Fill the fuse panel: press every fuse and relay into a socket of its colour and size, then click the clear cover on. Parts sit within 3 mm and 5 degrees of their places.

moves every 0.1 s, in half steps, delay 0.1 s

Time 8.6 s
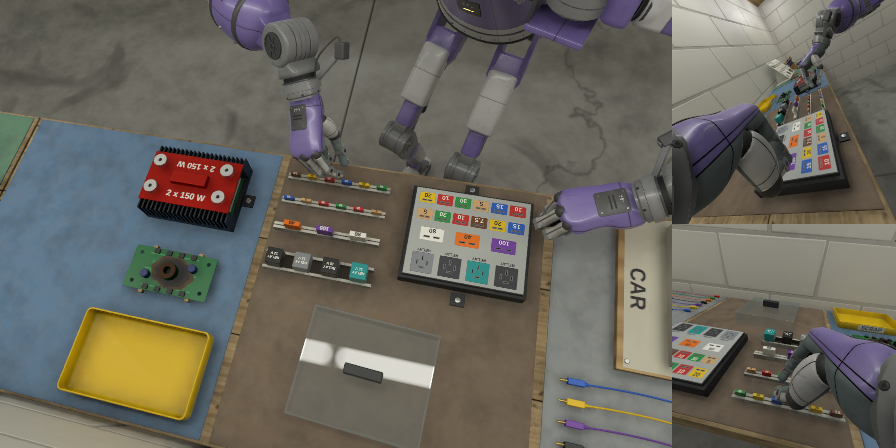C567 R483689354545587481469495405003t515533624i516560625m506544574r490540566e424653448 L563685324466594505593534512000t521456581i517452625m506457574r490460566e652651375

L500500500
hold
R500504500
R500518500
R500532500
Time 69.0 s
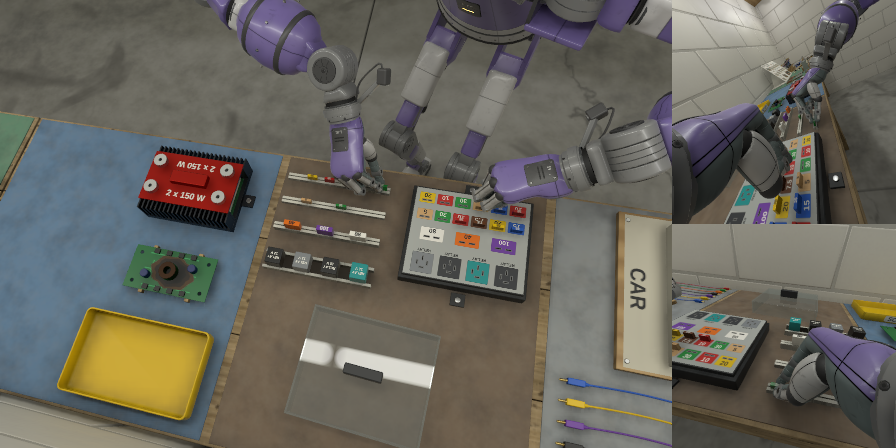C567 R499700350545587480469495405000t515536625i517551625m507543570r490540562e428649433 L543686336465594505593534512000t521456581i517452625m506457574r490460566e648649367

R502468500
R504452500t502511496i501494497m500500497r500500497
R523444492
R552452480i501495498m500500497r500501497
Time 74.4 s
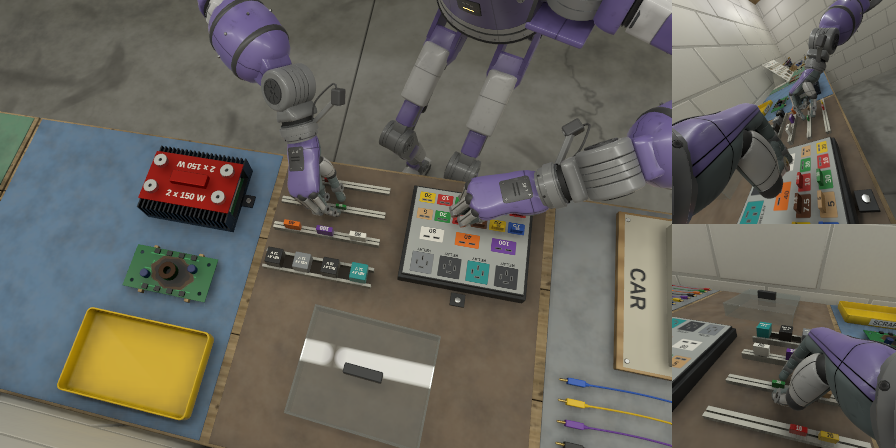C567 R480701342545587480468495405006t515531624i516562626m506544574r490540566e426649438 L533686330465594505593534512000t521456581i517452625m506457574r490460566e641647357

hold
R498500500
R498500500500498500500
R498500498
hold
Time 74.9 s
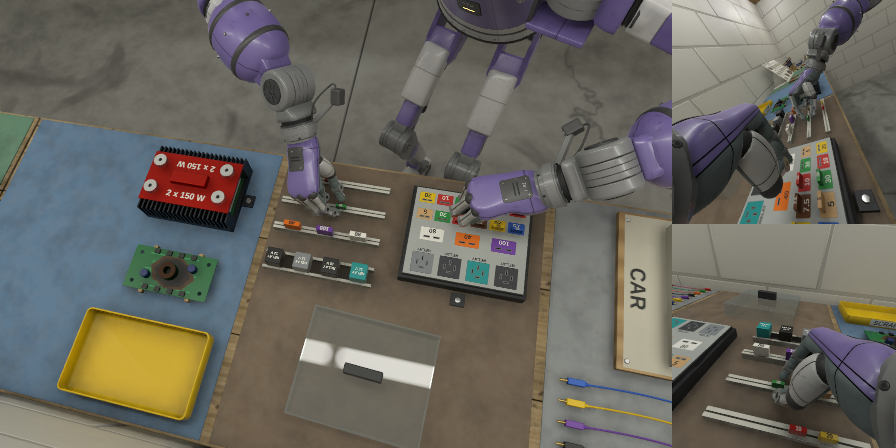C567 R480701342545587480469494405006t515531624i516561626m506544574r490540566e426649438 L533686330465594505593534512000t521456581i517452625m506457574r490460566e641647357

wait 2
Rt500505500i500494500
hold
Rt500505500i501493500
Rt500505500i501493499
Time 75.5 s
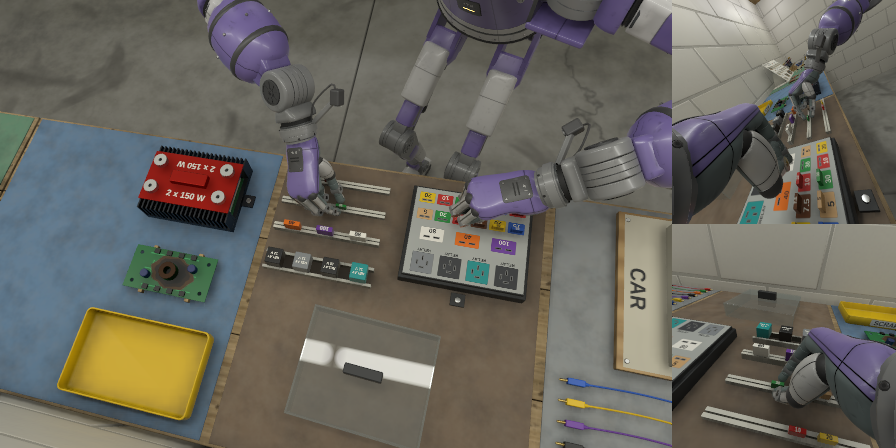C567 R480701342545587480469495405001t515535624i516557626m506544574r490540566e426648438 L533686330465594505593534512000t521456581i517452625m506457574r490460566e641647357

Rt500505500
Rt501502499
Rt501506497i501492497m500500499r500500499
Rt501510496i502488496m500500497r500500497
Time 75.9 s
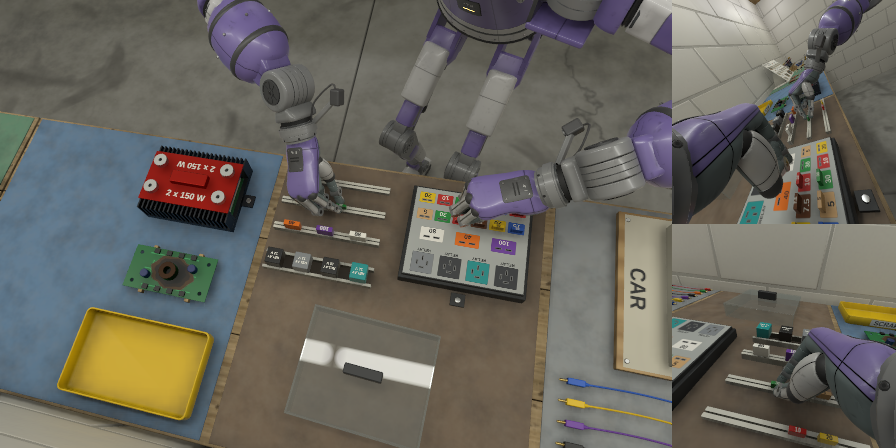C567 R480701342545587480469495405000t515537625i516554626m506544574r490540566e426648438 L533686330465594505593534512000t521456581i517452625m506457574r490460566e641647357

R500494500
R500480502m500500497r500500497
R504460500m500500497r500500497
R512442499m500500497
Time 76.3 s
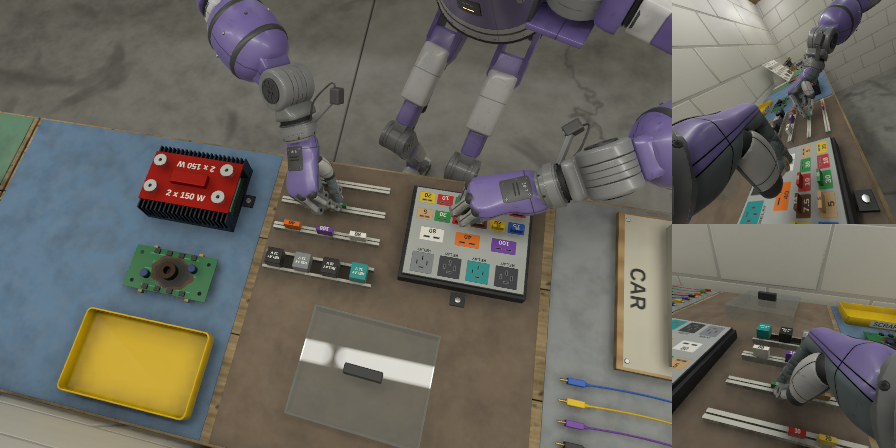C567 R480698342545587480469494405000t515537624i516552626m507544570r490540562e426646438 L533686330465594505593534512000t521456581i517452625m506457574r490460566e641647357

R537440492m500500497r500500497e508462479
R573458484
R596480478m500500497r500501497
R606490475500502500500
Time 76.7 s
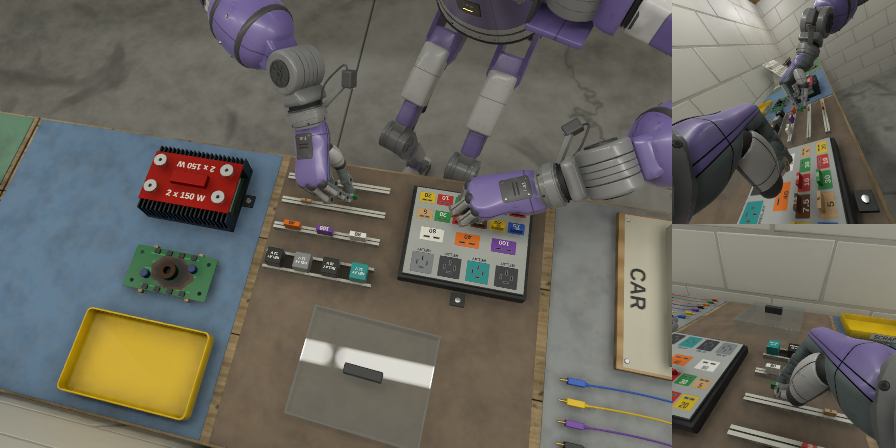C567 R488688340545587480469495405000t515537624i516552626m507544567r490540559e428641433 L533686330465594505593534512000t521456581i517452625m506457574r490460566e641648357

R606498475m500500497r500501498 L500500500
R606502477e555496416
R598504478e555498426
R586510481m500501499r500502499
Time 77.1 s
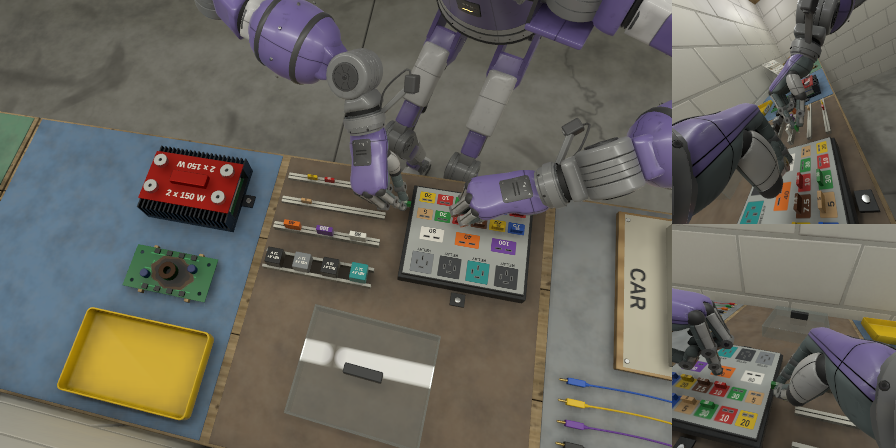C567 R511687335545587480468495405000t515537624i516552626m507544564r490542557e438641415 L533685330465594505593534512000t521456581i517452625m506457574r490460566e641648357

R561520486
R527526493
R508522499
hold
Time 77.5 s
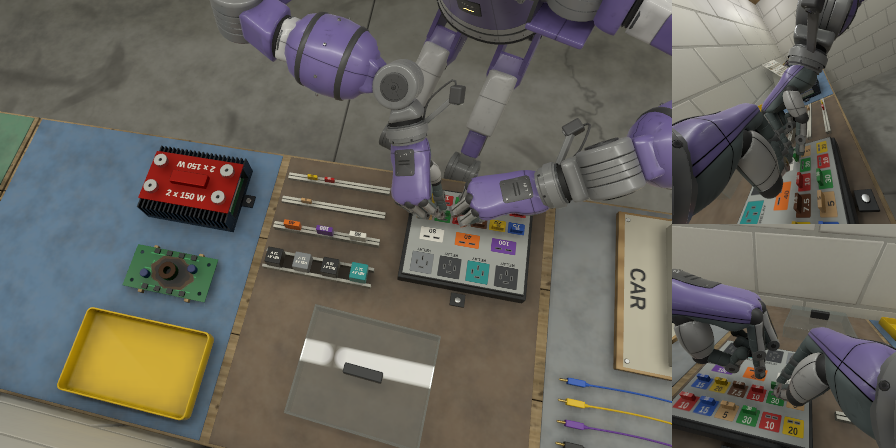C567 R525691332544587480468495405000t515537624i516552626m507545563r490543556e447644405 L533686330465594505593534512000t521456581i517452625m506457574r490460566e641648357

hold
hold
R498502498506500497500 L488508503
R496504496510498497500 L477514506
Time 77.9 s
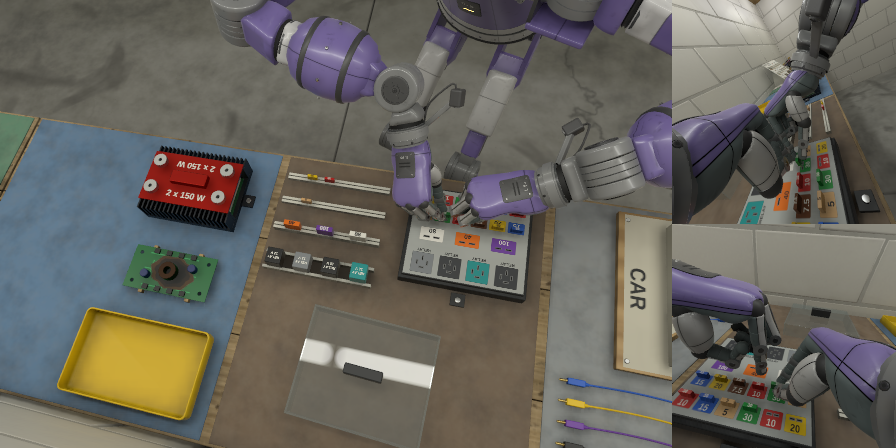C567 R525692332545587480468495405000t515537624i516552626m507545563r490543555e447645405 L533685330465594505593534512000t521456581i517452625m506457574r490460566e641648357

R498504496 L476518505
R500504498502500498500 L484518504
R500504500 L492516503
R500504500t502511496i502490496 L496516500
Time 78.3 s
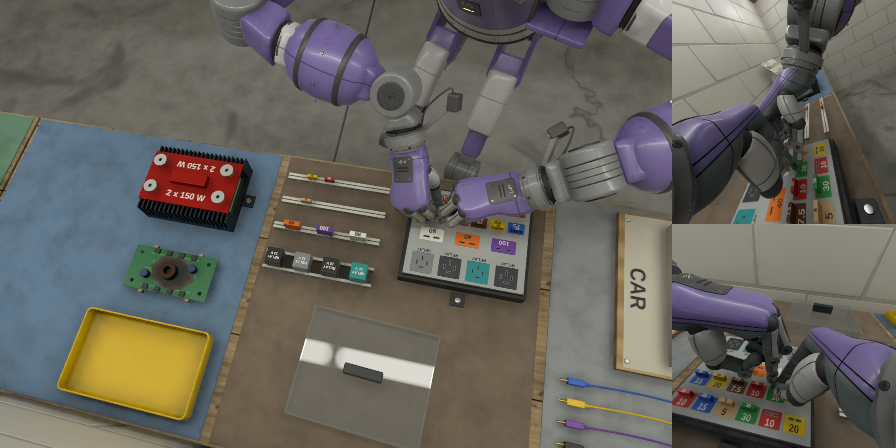C567 R524693332546587484469500405000t515537624i516552626m507545563r490543555e447645405 L529689331465594505593534512000t521456581i517452625m506457574r490460566e638648354

R500506500 L498516500
R500506500 L500516500
R500504500 L500520502
R500506498 L500526502
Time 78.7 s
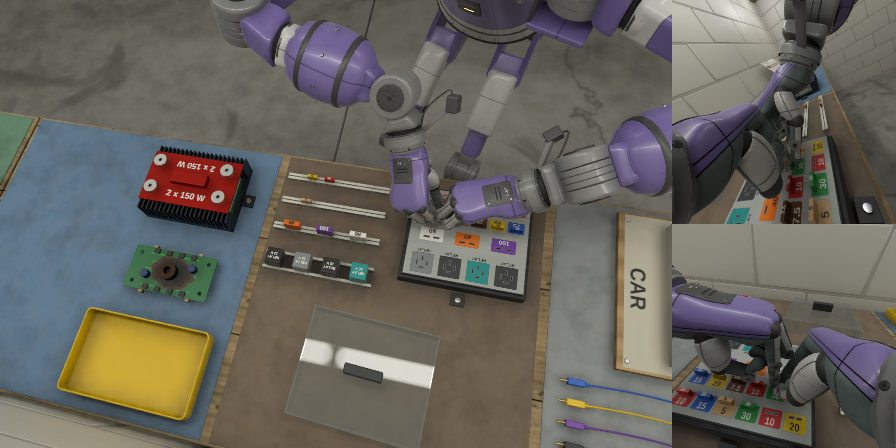C567 R524694332547587484468500405000t515538624i517553626m507545563r490543555e447645405 L528691331465593505593535512000t521456581i517452624m506457574r490460566e637648354

R500506498 L500532502
R500504498 L500534504
L500532502
R500500498t502510497
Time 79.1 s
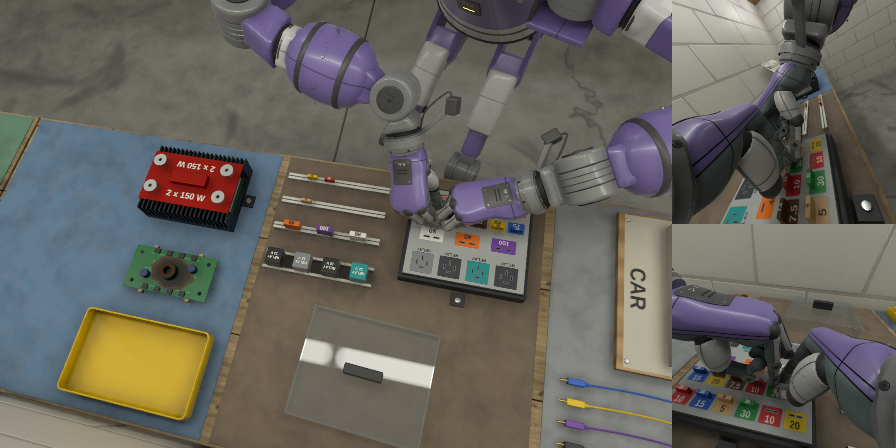C567 R524695332547587484469500405000t515538624i517553626m507545563r490543555e447646405 L528693331464593504593536513000t521456581i517453624m506457574r490460566e638649354

hold
hold
Rt501505499i500495499 L500512502
Rt500499500i500499500 L500496500
R500498498i500501500 L502480498i500499500
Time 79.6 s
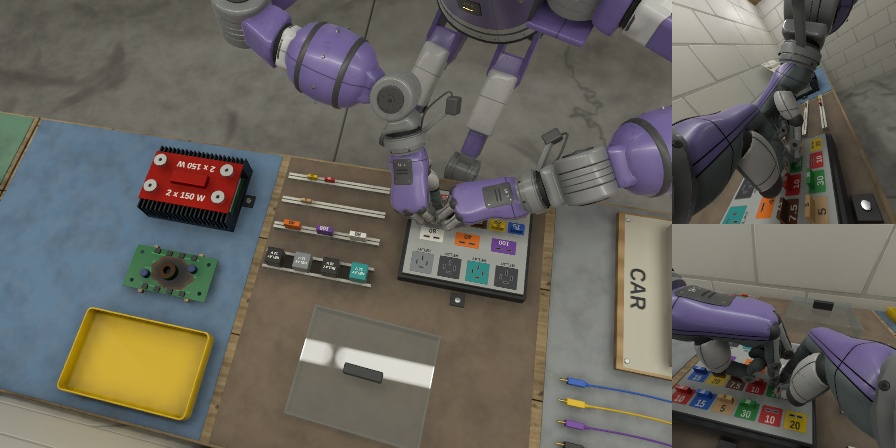C567 R524695332546587484469500405000t514538624i517553626m507545563r490543555e447646405 L528693331464593505593535513000t521456581i517452625m506457574r490460566e638649354

R498494500t500498500i500502500 L508470497
R486482505i500504500 L510476499
R471474515t500498500i500505500 L506486499i500502500
R441482530t500496500i499511499m500499504r500498504 L506488499i500503499
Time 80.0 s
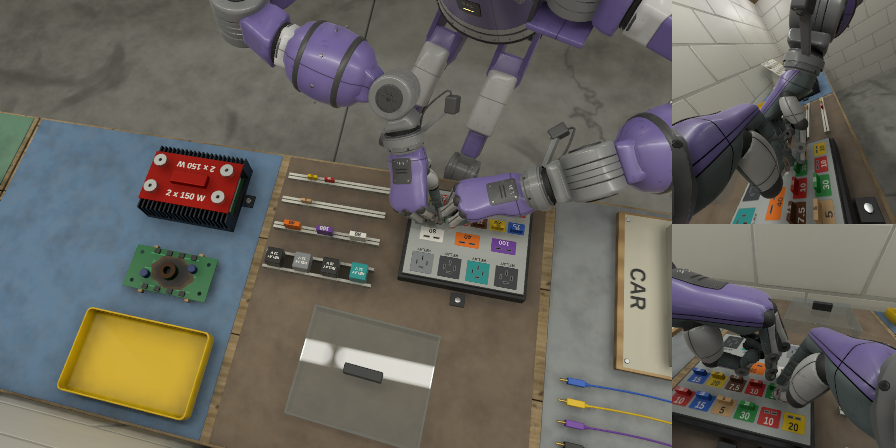C567 R523693332546587484468500405000t514535624i517553626m507545563r490543555e446645406 L530689331465594505593534512000t521456581i517451624m506457574r490460566e638648355

R416494541498500502500t500497500i498510500m500498507r500497506e441490573 L508488501i500502500
R405500548m500498507r500497507e437492587 L509488507i500499500e509496507
R401500551496500502500i499502500m500498504r500499506e440496599 L511490511e509494511
R403502550t501500500m500500502r500500504e450498602 L509494513
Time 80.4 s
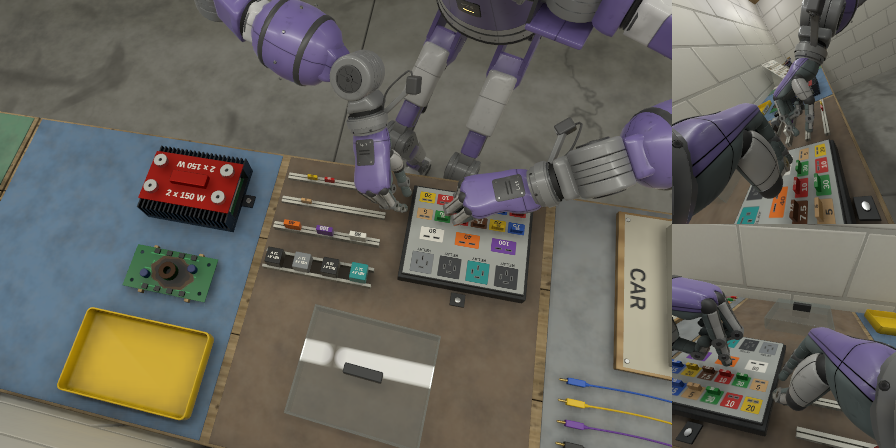C567 R505691341546587483468498405005t514532624i515562626m507543570r490540562e432643425 L532685332465594505593534512000t521456580i518454624m506457574r490460566e640647357

R401504551496500500500m500500502e459502605 L510500517i500498501
R403506550r500500501e465502608 L510502517i500498501
R409514548498500502500m500501502r500500501 L508500515
R431526533 L505498514
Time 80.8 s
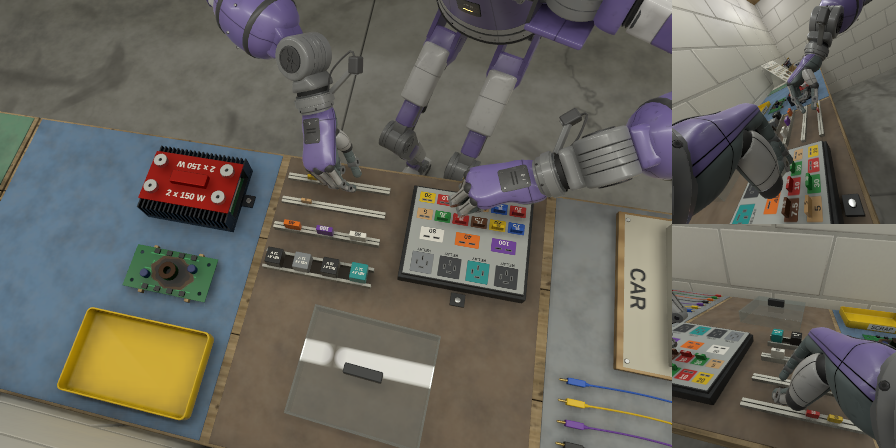C567 R483692352545587480468494405005t515532624i515562626m507542572r490540565e424643448 L534685335465594505593534513000t521456581i518453624m506457574r490460566e643648360

R458546521 L505502512
R481542508m499501501 L505502510
R494530503 L505502506
R500516500 L502500504
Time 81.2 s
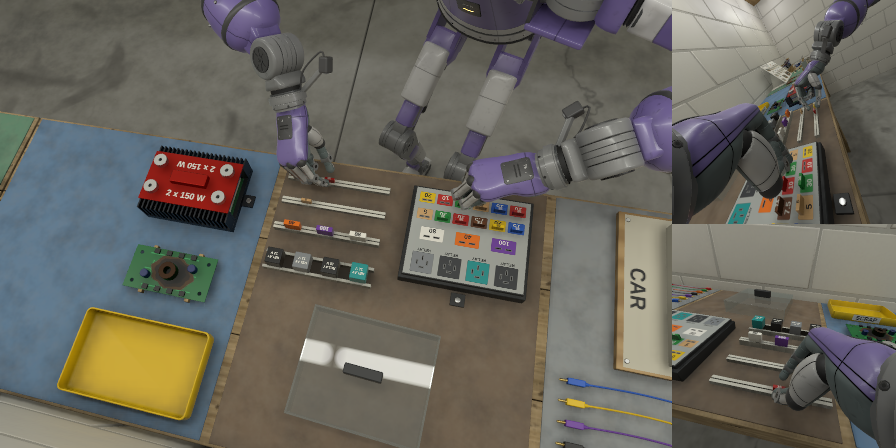C567 R475699356544587480468494405006t515532624i515562626m506543574r490540566e423647453 L535685338465594505593534513000t521456581i518453624m506457574r490460566e644648361

hold
hold
hold
R498500500
R496498500
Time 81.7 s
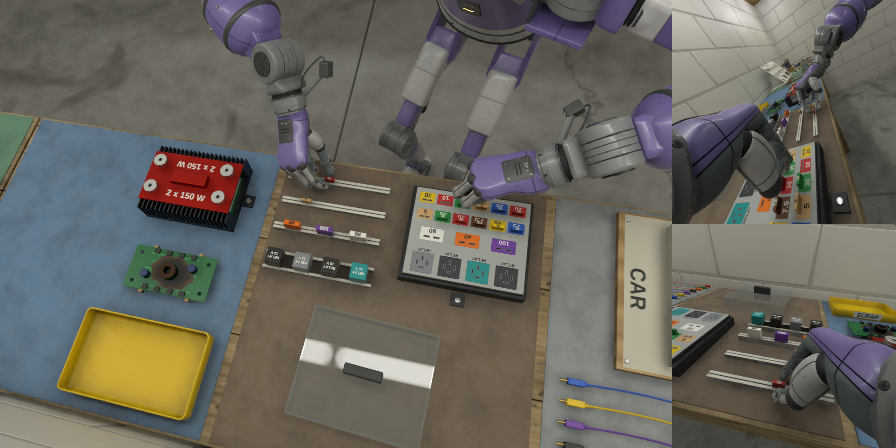C567 R475701356544587480468494405006t515532624i515562626m506544574r490540566e423648453 L535685338465594505593534512000t521456581i518453624m506457574r490460566e644648361

hold
R500500500500498500500
R500500500
hold
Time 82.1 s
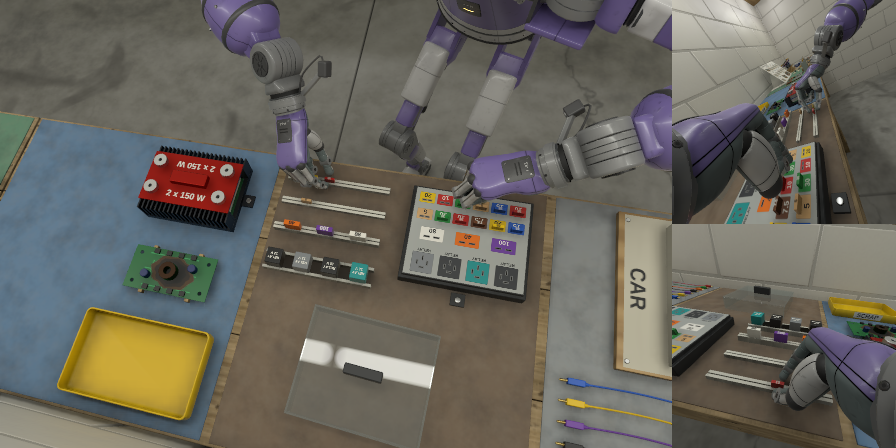C567 R475701356544587480469494405006t515532624i515562626m506544574r490540566e423648453 L535685338465594505593534512000t521456581i518453624m506457574r490460566e644648361

Rt500502500i501496500
Rt500504500i501494500
Rt500504500i501494500
Rt500504500i501494499
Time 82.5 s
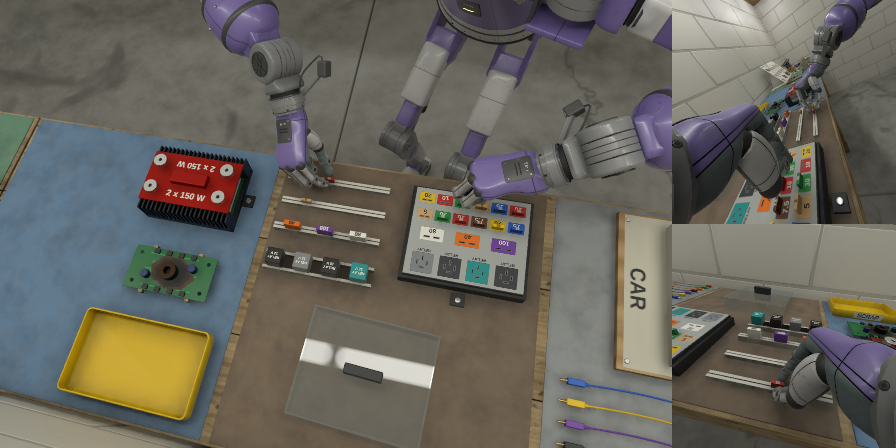C567 R475701356544587480469494405001t515534624i516557626m506544574r490540566e423648453 L535685338465594505593534512000t521456581i518453624m506457574r490460566e644648361

Rt500504500i501494499
Rt500504500
Rt500503499i500497499
Rt501507497i501493497m501500498r500500498
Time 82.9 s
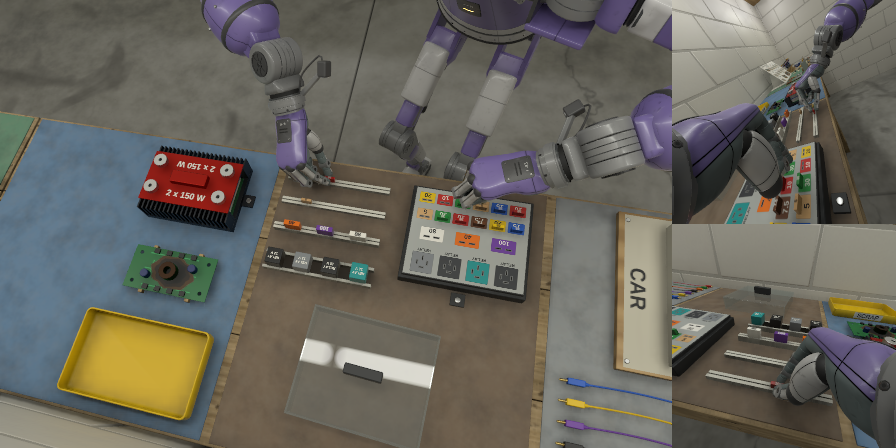C567 R475701356544587480469494405000t515537625i517554626m506544574r490540566e423648453 L535685338465594505593534512000t521456581i518453624m506457574r490460566e644648361

R500500500t501509496i501490496m501500497r500500497
R500488500m500500497r500500497
R502474500m500500497r500500497
R506454499m500500497r500500497
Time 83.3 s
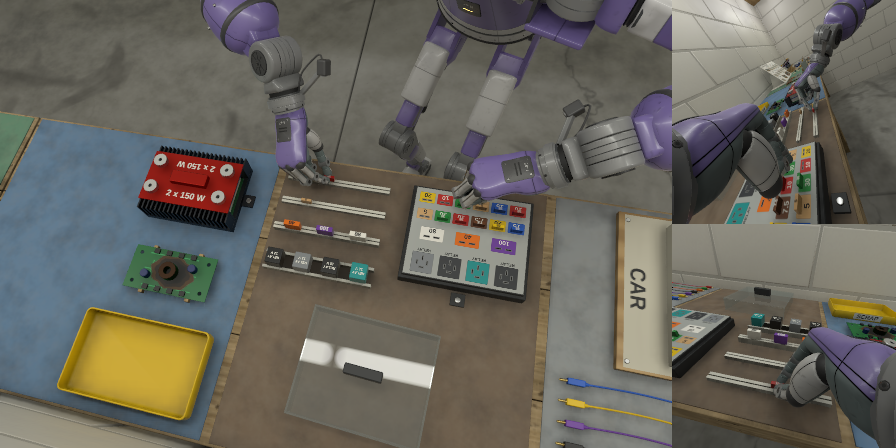C567 R475699356544587480469494405000t515537624i516553625m506544571r490540563e423647453 L535685338465594505593534512000t521456581i518453624m506457574r490460566e644648361

R517442494m500500497r500500497e501464492
R549448485m500500497r500500497
R578468476
R597484468m500500497r500501497
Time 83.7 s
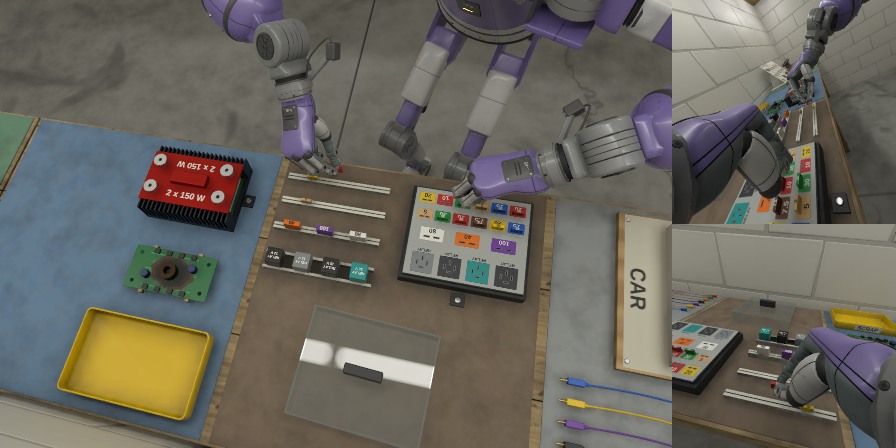C567 R482688354544587480469494405000t515537624i516553625m506544567r490540559e424642450 L535685338465594505593534512000t521456581i518453624m506457574r490460566e644648361

R601494467500502500500e528496403
R601500467m500500497e534496402
R601500469r500501499e546498401
R601500469e554502402
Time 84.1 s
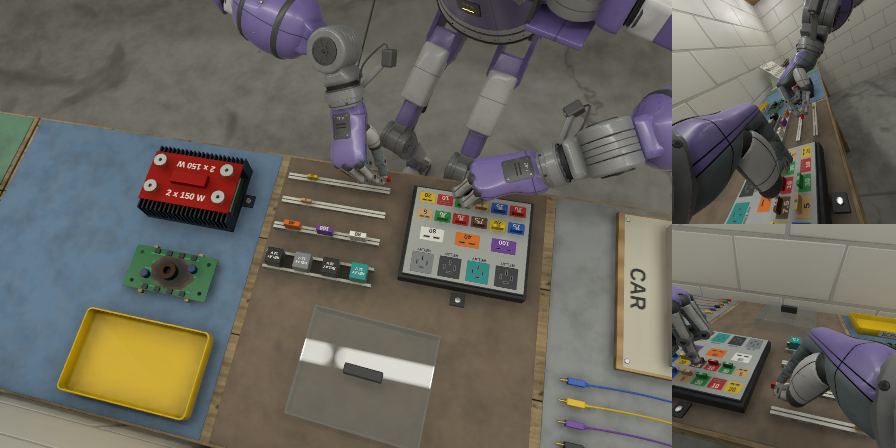C567 R503687347544588480468494405000t515537624i516553625m506544564r490541557e430640430 L535686338465594505593534512000t521456581i518453624m506457574r490460566e644648361

R597500470m500501499r500502499e559500409
R584510473
R568514479
R537522488
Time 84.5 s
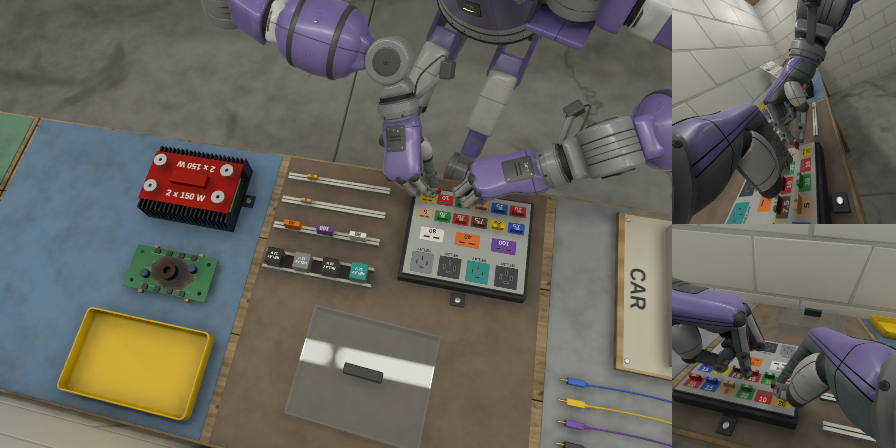C567 R525689341544588480468494405000t515537624i516553625m506545563r490544555e444642408 L535685338465594505593534512000t521456581i518453624m506457574r490460566e644648361

R514524497
R502516500
R500506502
hold
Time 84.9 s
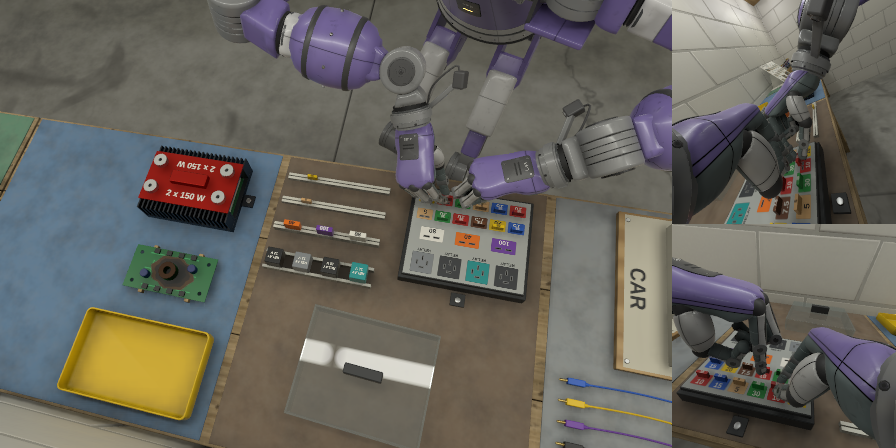C567 R526692340544587480468494405000t515537624i516553625m506545563r490544555e445644407 L535685338465594505593534512000t521456581i518453624m506457574r490460566e644648361

hold
R498502496506500497500 L488508503
R495502494512502495500 L479516506
R496502496510502495500 L477518506
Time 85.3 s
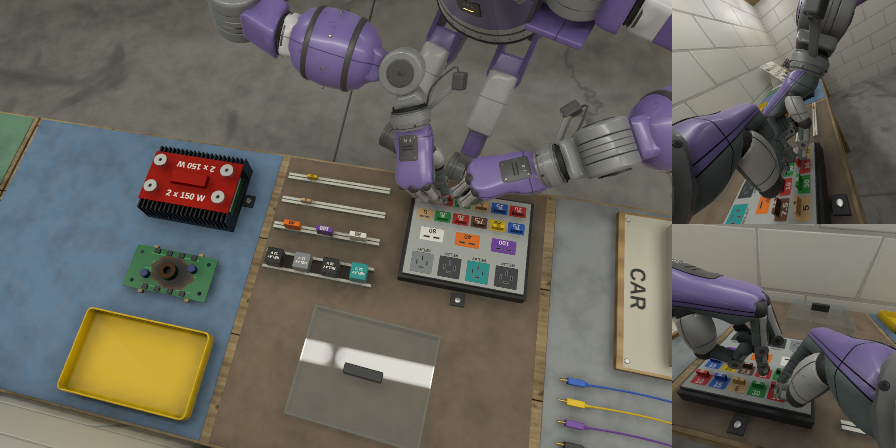C567 R526693340546587483468499405000t515537624i516553625m506545563r490544555e445644407 L533687339465594505593534512000t521456581i518453624m506457574r490460566e642648359

R498504498 L484518504
R500504500 L492516503
R502504500 L496516500
R502504500 L498516500
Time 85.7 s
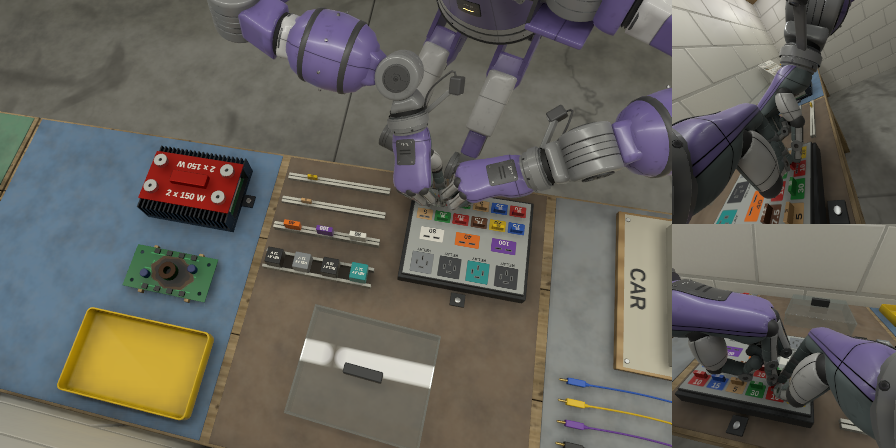C567 R526693340547587484467501406000t515537624i516553625m506545563r490544555e445644407 L530691339465594505593534513000t521456581i518453624m506457574r490460566e641648357

R500506500 L500518502i499499500
R500506500 L500520502
R500506500 L500526502
R500508498 L500530502
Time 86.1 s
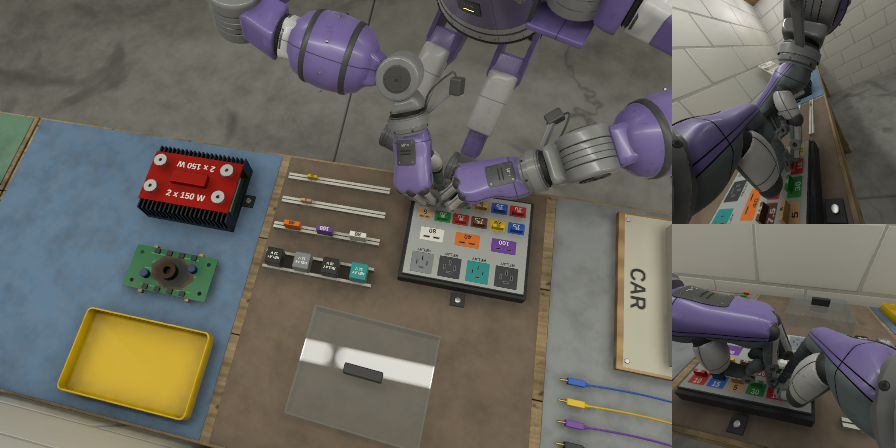C567 R526694340546587484467500406000t515537623i516553625m506545563r490544555e445645407 L530692339464593504593535512000t521456580i518454624m506457574r490460566e641649357

R500508498 L502536502
L500534502
Li499497501
L500528502
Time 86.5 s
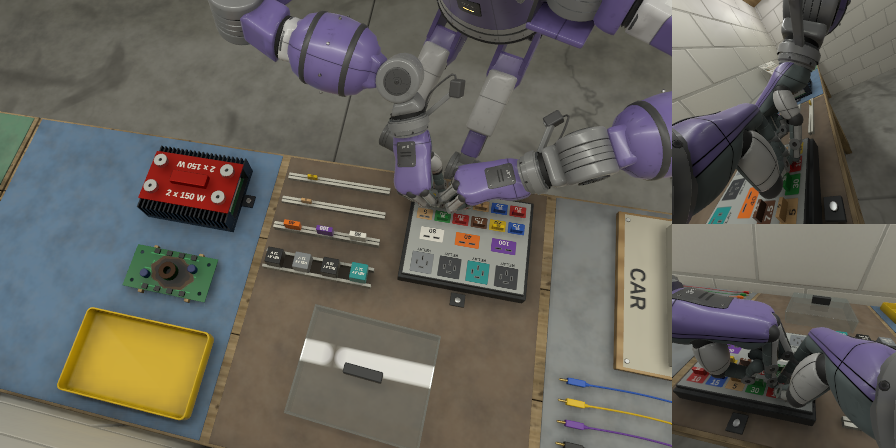C567 R526695340546587484467500406000t515537623i516553625m506545563r490544555e445646406 L530693339463593504593536512000t521456580i517454624m506457574r490460566e641649358

hold
Rt501507499i501493498 L500526502
Rt500502499i500498499 L500512500i499496501
Rt500499500i500501500 L500496500
R500498498t500499500i500501500 L502480498i499496501
R498492500t500498500i500502500 L508470497
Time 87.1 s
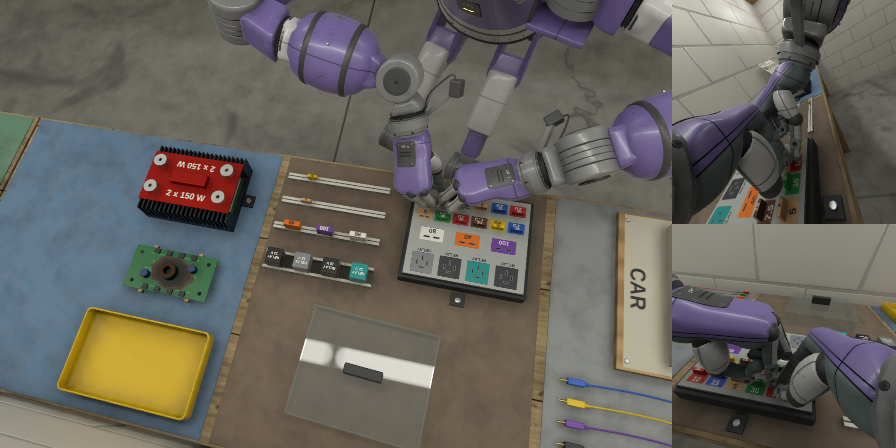C567 R526695340547587485467501406000t515536624i516554625m506545563r490544555e445645406 L530692339465594505593534512000t521456580i517453624m506457574r490460566e641649358

R486482501t500498500i500503500 L510476499i499497501
R470476503t500497500i499504500 L506486499i500498501
R440482506498500500500i499506500m500498503r500498504 L504490498i500499500
R414492507m500499503r500497506 L504490498
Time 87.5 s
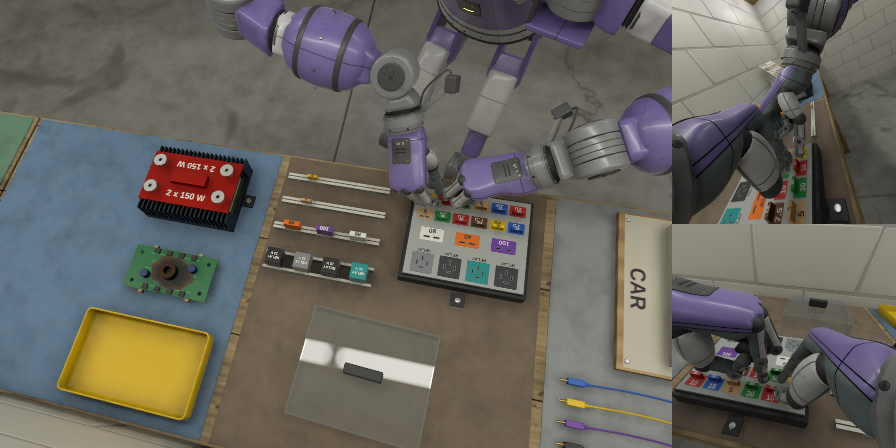C567 R522691340547587484467500405003t514533624i516557625m507545563r490543556e441643412 L532688339465594505593534512000t521456581i517451625m506457574r490460566e642648359

R401500510498500500500m500499507r500497507e449494574 L499488494
R397500511496498502500t501500500i500502500m500500505r500499506e452492579 L495488490
R395502511r500500504e456498581 L489494487
R395502511496500502500m500500502e466498578 L486498485e486496481
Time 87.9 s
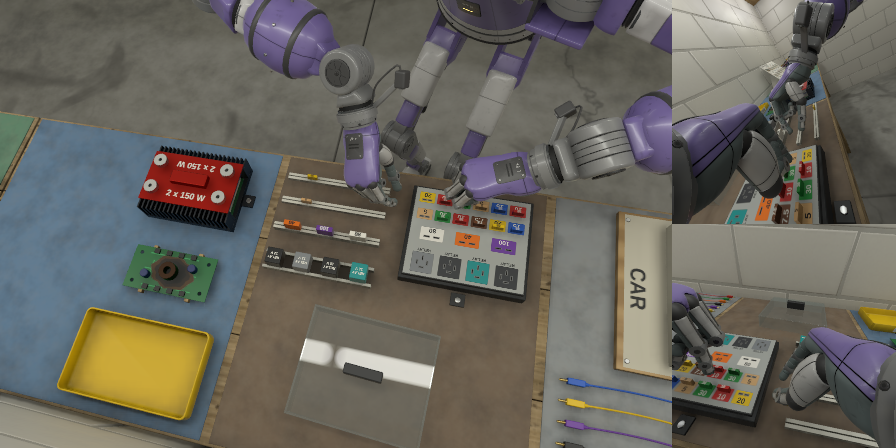C567 R503691342546587483468498405005t515532624i516561625m507543569r490540563e433642424 L532686338465594505593534512000t521456581i517452624m506457574r490460566e642648359

R395502511m500500502r500500501 L486500485e486492481
R395502511496500500500m500500502r500500501 L485498488e486492485
R399510511m500500502 L487502489e486498485
R405512510m500500502 L489500489e489498489
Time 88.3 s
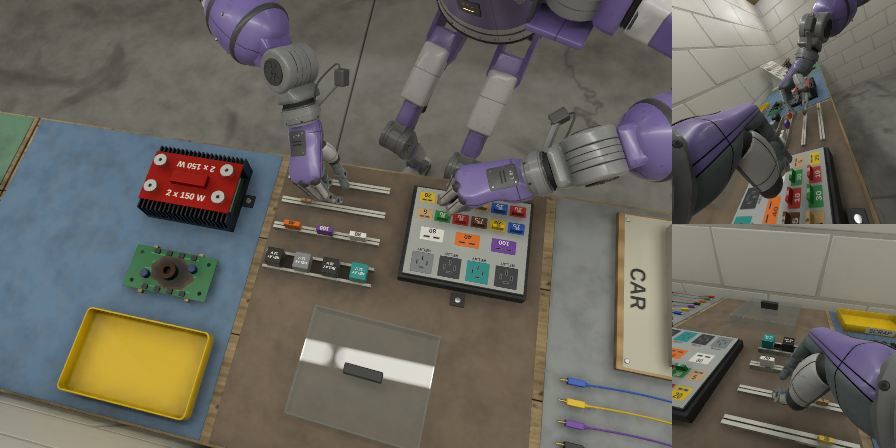C567 R480691344545587480468495405006t515532624i516562625m507543572r490540565e426642440 L529685335465594505593534512000t521456581i517452624m506457574r490460566e639647355

R432530507500500502500 L491502489e491496489
R462544504 L491502491
R484542502 L493500493
R496528500 L495500494
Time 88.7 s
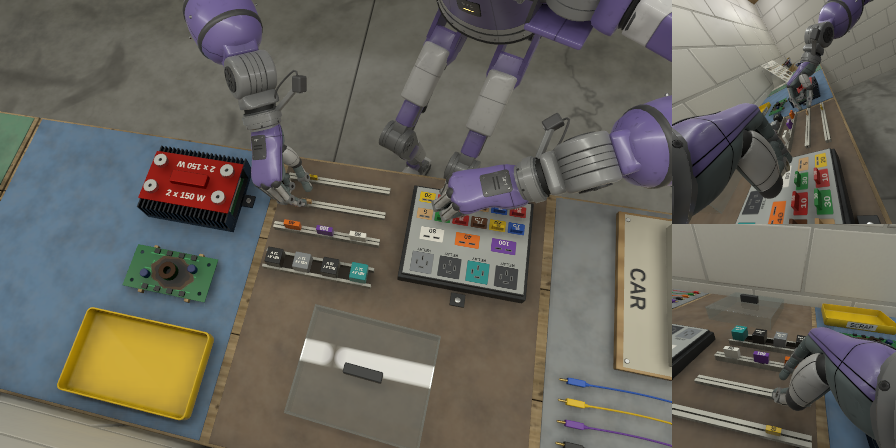C567 R465697345545587480468495405005t515532624i516562625m507543574r490540566e424644448 L526685333465594505593534512000t521456581i517452624m506457574r490460566e636646353

R500514500
L498500500
hold
hold
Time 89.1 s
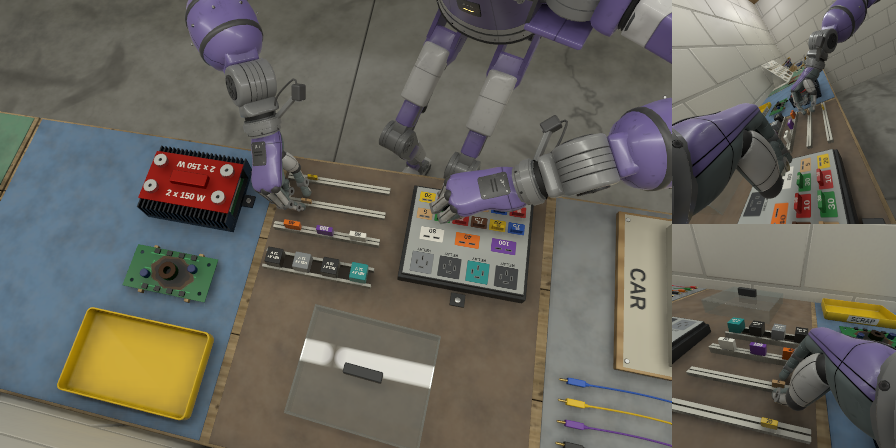C567 R464701346545587480468495405005t515532624i516562625m507543574r490540566e424646448 L526685332465594505593534513000t521456581i517452624m506457574r490460566e636646352

Rt500502500i500498500
Rt500504500i500496500
Ri500496500
Rt500503500i500496500
Rt500503500i501496500
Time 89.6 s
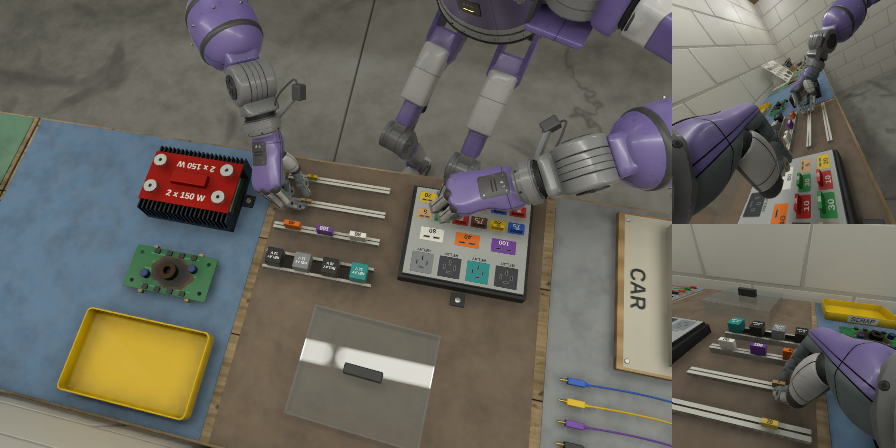C567 R464701346545587480468495405001t515535624i516559625m507543574r490540566e424646447 L526685332465594505593534512000t521456581i517452624m506457574r490460566e636646352

Rt500503500i501496500
Rt500503500i501495500
Rt500501500i500498500
Rt500504498i500495497m500500499r500500499
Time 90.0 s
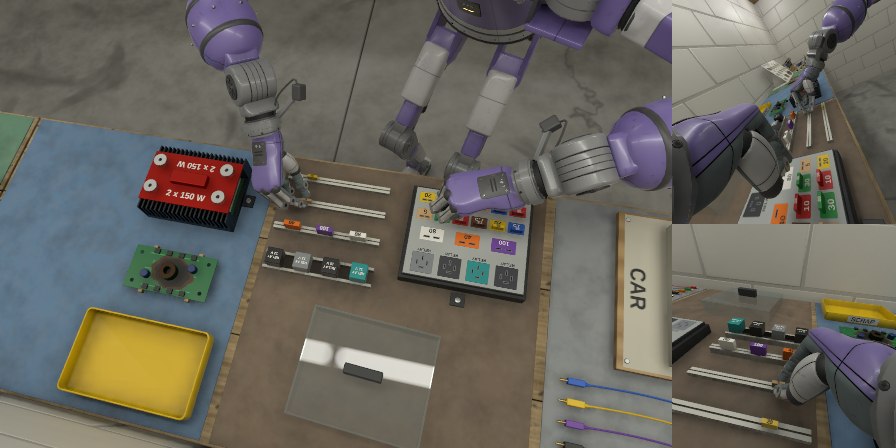C567 R464701345545587480468495405000t515538624i517555626m507543574r490540566e424646447 L526685332465594505593534512000t521456581i517452624m506457574r490460566e636646352

Rt500509497i501491496m500500497r500500497
R500498500t501509497
R500488500t501509497m500500497r500500497
R502474500m500500497r500500497
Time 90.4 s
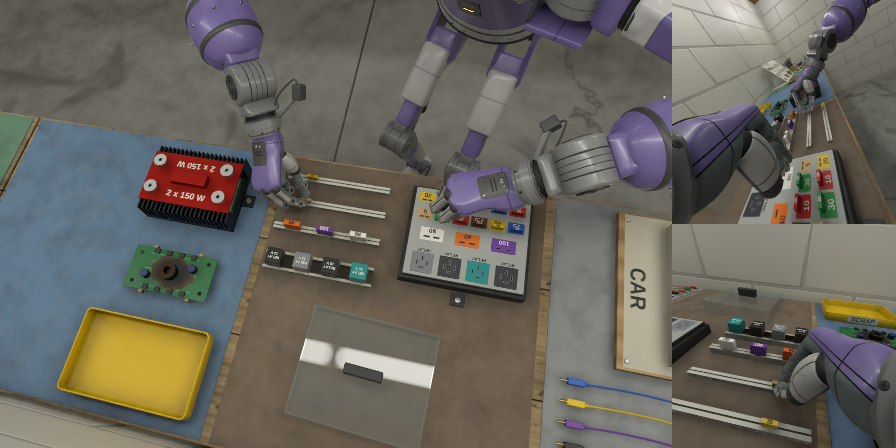C567 R464701346545587480468495405000t515538624i516554625m507544571r490540563e424646447 L526685332465594505593534512000t521456581i517452624m506457574r490460566e636646352

R506454497m500500497
R518440496m500500497r500500497
R549448489
R581466481m500500497r500501497e511478455
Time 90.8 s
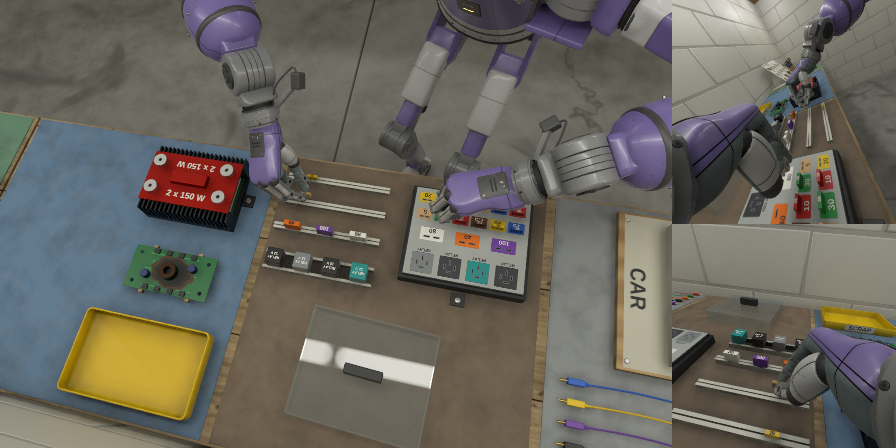C567 R467690345544587480468494406000t515539624i516554625m507544567r490540560e425641446 L526685332465594505593534512000t521456581i517452624m506457574r490460566e636646352

R598486478e519482436
R602496477m500500497r500501498
R604500477
R604500477 L500500500
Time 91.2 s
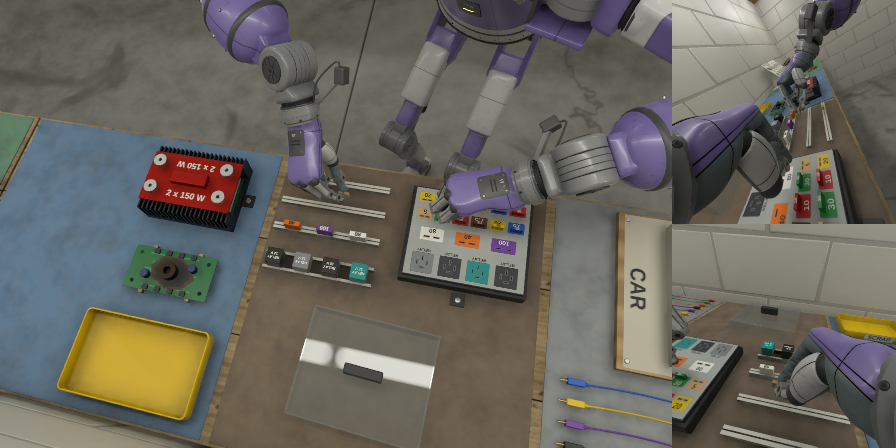C567 R485687341544587480468495405000t515539624i516554625m507544565r490542557e428639435 L526685332465594505593534512000t521456581i517452624m506457574r490460566e636646352

R602500477500502500500m500501499r499501499
R598502478e548500421
R584508481e545500433
R567516485
